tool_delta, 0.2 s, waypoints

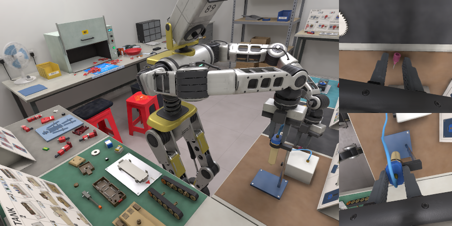R 326 447 556, 0 100 0, 75 0 -66, 27. L 543 646 735, -15 98 -10, 58 0 -82, 26. Base. Camera 669, -4 51 86, 100 8 0

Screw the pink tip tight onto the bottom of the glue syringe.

R500500501500500500473 L501500507500500500500
